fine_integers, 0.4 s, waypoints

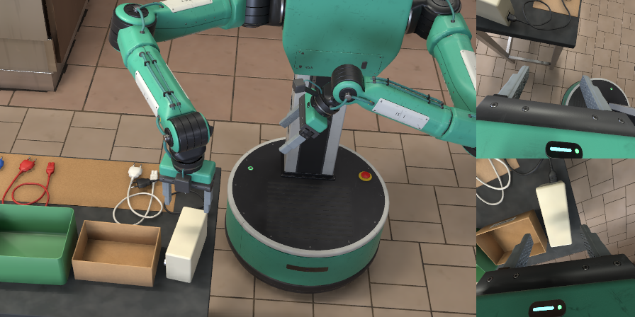R 691 -361 182, 0 0 -100, 18 98 0, 78. L 464 -147 196, 0 -59 -80, -100 0 0, 84. Camera 1737 -258 1336, -72 0 -69, -5 100 5
69126,-36131,18172,2790,31280,32,7791,46375,-14719,19573,18600,-18515,6119,8387

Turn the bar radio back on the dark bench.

69052,-36092,18837,2803,31309,30,7792,46388,-14722,19569,18593,-18512,6135,8387
